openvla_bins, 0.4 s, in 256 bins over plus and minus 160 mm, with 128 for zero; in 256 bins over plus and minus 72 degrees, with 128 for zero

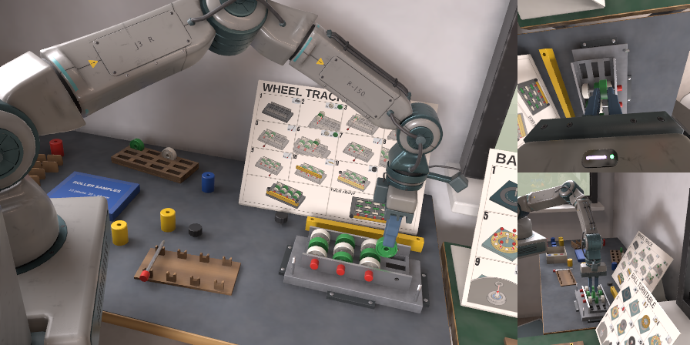R 245 120 904, -7 86 50, -26 47 -84, 13. Base. Camera 648, 7 -87 -50

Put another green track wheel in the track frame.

141 152 129 128 128 128 14 128 128 128
